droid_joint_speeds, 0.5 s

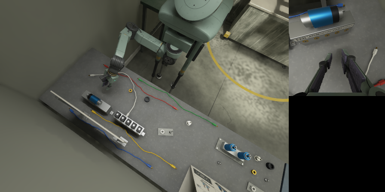R joints 85 104 -72 109 -94 86 44, 714 -265 102, 41 -22 -89, -33 -94 8, 27. Torso joints 579. Base. Camera 941 139 968, -34 -14 -93, -54 84 7

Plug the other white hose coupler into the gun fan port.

[0.15, -0.05, -0.06, -0.12, -0.08, -0.03, 0.08, 0.77, 0.000, 0.000, -0.001, 0.000]
